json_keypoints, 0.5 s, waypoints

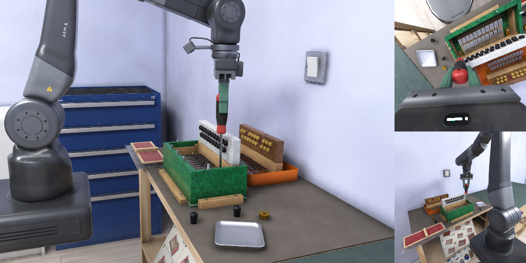R 500 -99 248, 0 0 -100, 33 94 0, 31. Base. Camera 161 -893 387, 32 92 -23, 95 -32 1
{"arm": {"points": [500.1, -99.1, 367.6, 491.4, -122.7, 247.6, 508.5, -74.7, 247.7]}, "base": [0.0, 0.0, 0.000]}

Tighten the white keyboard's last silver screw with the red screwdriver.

{"arm": {"points": [499.8, -99.3, 359.0, 492.6, -118.8, 239.0, 506.8, -78.8, 239.1]}, "base": [0.0, -1.0, 0.000]}
